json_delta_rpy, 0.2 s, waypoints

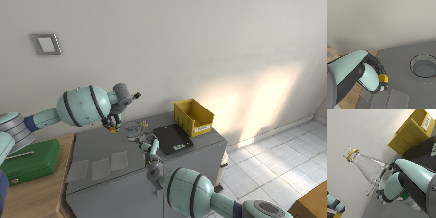R 554 331 99, 28 96 -3, 96 -28 -2, 24, tips 15 31 122, 21 82 126, 4 57 124, -12 69 121. L 512 441 157, -1 0 -100, -11 -99 0, 21, tips 15 -27 124, 24 -62 125, 5 -66 125, -10 -43 55. Camera 132 34 552, 80 33 -50, 38 -92 -1

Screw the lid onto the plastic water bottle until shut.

{"right": {"position": {"x": -0.3, "y": 1.0, "z": -1.4}, "rotation": {"roll": -0.6, "pitch": -0.1, "yaw": -0.1}, "grip": 0.08, "thumb": {"thumb_x": -1.8, "thumb_y": 8.0, "thumb_z": -1.9}, "index": {"index_x": -0.1, "index_y": 0.5, "index_z": 0.0}, "middle": {"middle_x": -0.4, "middle_y": -5.7, "middle_z": -1.7}, "ring": {"ring_x": 0.0, "ring_y": -0.1, "ring_z": 0.0}}, "left": {"position": {"x": 7.1, "y": -26.2, "z": 38.5}, "rotation": {"roll": 0.1, "pitch": 0.0, "yaw": 12.8}, "grip": 0.08, "thumb": {"thumb_x": 3.0, "thumb_y": -35.4, "thumb_z": -14.9}, "index": {"index_x": -2.8, "index_y": 15.2, "index_z": -5.7}, "middle": {"middle_x": 0.4, "middle_y": 19.3, "middle_z": -8.2}, "ring": {"ring_x": 0.0, "ring_y": 0.9, "ring_z": 0.8}}}
